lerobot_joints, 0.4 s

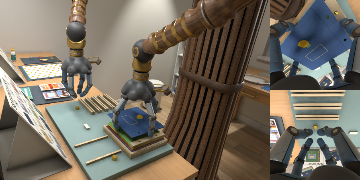R joints 38 73 -126 88 71 -55 18, 628 -199 111, 0 0 -100, 72 70 0, 25, tips 0 -22 179, 22 0 179, 0 22 179, -22 0 179. L joints 33 71 -132 102 57 -56 -5, 507 106 94, 0 -1 -100, 2 100 -1, 181, tips 0 99 179, 87 0 179, 0 -101 179, -86 0 179. Torso joints 618. Base. Camera 979 675 531, -58 -72 -38, -80 59 10
{"right_j1.pos": 37.5, "right_j2.pos": 73.4, "right_j3.pos": -126.2, "right_j4.pos": 88.3, "right_j5.pos": 70.7, "right_j6.pos": -55.0, "right_j7.pos": 18.2, "right_grip.pos": 13, "right_thumb_x.pos": 0.0, "right_thumb_y.pos": -22.2, "right_thumb_z.pos": 178.8, "right_index_x.pos": 22.4, "right_index_y.pos": -0.1, "right_index_z.pos": 178.6, "right_middle_x.pos": 0.0, "right_middle_y.pos": 22.4, "right_middle_z.pos": 178.6, "right_ring_x.pos": -22.4, "right_ring_y.pos": 0.0, "right_ring_z.pos": 178.7, "left_j1.pos": 33.0, "left_j2.pos": 70.8, "left_j3.pos": -131.6, "left_j4.pos": 102.0, "left_j5.pos": 57.0, "left_j6.pos": -56.3, "left_j7.pos": -4.5, "left_grip.pos": 92, "left_thumb_x.pos": 0.0, "left_thumb_y.pos": 99.2, "left_thumb_z.pos": 178.9, "left_index_x.pos": 86.5, "left_index_y.pos": 0.0, "left_index_z.pos": 179.0, "left_middle_x.pos": 0.1, "left_middle_y.pos": -101.1, "left_middle_z.pos": 179.3, "left_ring_x.pos": -86.2, "left_ring_y.pos": -0.3, "left_ring_z.pos": 179.0, "t1.pos": 618.1, "forward.pos": 0.0, "left.pos": 0.0, "turn_left.pos": 0.0}

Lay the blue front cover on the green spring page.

{"right_j1.pos": 37.5, "right_j2.pos": 73.4, "right_j3.pos": -126.2, "right_j4.pos": 88.2, "right_j5.pos": 70.7, "right_j6.pos": -55.0, "right_j7.pos": 18.2, "right_grip.pos": 13, "right_thumb_x.pos": 0.0, "right_thumb_y.pos": -22.1, "right_thumb_z.pos": 178.6, "right_index_x.pos": 22.5, "right_index_y.pos": -0.2, "right_index_z.pos": 178.4, "right_middle_x.pos": 0.0, "right_middle_y.pos": 22.4, "right_middle_z.pos": 178.7, "right_ring_x.pos": -22.3, "right_ring_y.pos": 0.1, "right_ring_z.pos": 178.7, "left_j1.pos": 34.5, "left_j2.pos": 71.6, "left_j3.pos": -132.0, "left_j4.pos": 101.1, "left_j5.pos": 58.0, "left_j6.pos": -55.2, "left_j7.pos": -7.1, "left_grip.pos": 85, "left_thumb_x.pos": 0.0, "left_thumb_y.pos": 93.3, "left_thumb_z.pos": 180.1, "left_index_x.pos": 77.9, "left_index_y.pos": 0.1, "left_index_z.pos": 179.8, "left_middle_x.pos": 0.0, "left_middle_y.pos": -93.7, "left_middle_z.pos": 181.1, "left_ring_x.pos": -78.4, "left_ring_y.pos": 0.0, "left_ring_z.pos": 179.6, "t1.pos": 618.1, "forward.pos": 0.0, "left.pos": 0.0, "turn_left.pos": 0.0}
